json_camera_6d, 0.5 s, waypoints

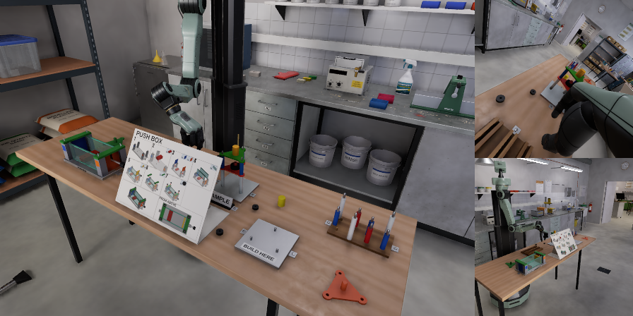R -196 -50 1306, -1 87 50, 88 25 -41, 24, tips 20 25 149, 20 85 150, 8 53 89, -14 48 80. Base. Camera 734, 2 -87 -49
{"arm": {"position": [-0.196, -0.050, 1.306], "rotation": [0.474, -0.433, 0.766, 0.880, 0.247, -0.405], "gripper": 0.024, "thumb": [0.020, 0.025, 0.149], "index": [0.020, 0.085, 0.150], "middle": [0.008, 0.053, 0.089], "ring": [-0.014, 0.048, 0.080]}, "base": [0.000, 0.000, 0.000]}

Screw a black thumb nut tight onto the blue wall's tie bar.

{"arm": {"position": [-0.042, -0.021, 1.332], "rotation": [0.444, -0.437, 0.782, 0.896, 0.230, -0.380], "gripper": 0.021, "thumb": [0.020, 0.028, 0.149], "index": [0.019, 0.085, 0.150], "middle": [0.008, 0.052, 0.090], "ring": [-0.014, 0.048, 0.079]}, "base": [0.000, 0.000, 0.000]}
